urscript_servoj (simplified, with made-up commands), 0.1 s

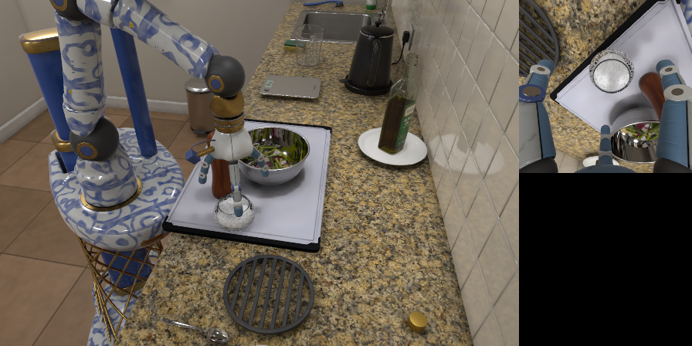R joints -55 5 -21 113 0 60 -120, 372 212 123, 5 0 -100, -90 44 -4, 142, tips 0 -82 146, 71 41 147, -71 41 146. Torso joints 507. Camera 944 -97 665, -66 43 -62, 55 83 -1
servoj([-0.9610, 0.0824, -0.3646, 1.9705, 0.0026, 1.0519, -2.0912])
rq_move(0)
set_thumb([0.000, -0.082, 0.146])
set_index([0.071, 0.041, 0.147])
set_middle([-0.071, 0.041, 0.146])
set_torso([0.507])

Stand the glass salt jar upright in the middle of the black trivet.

servoj([-0.9513, 0.0864, -0.3612, 1.9653, 0.0303, 1.1021, -2.1231])
set_thumb([0.000, -0.082, 0.147])
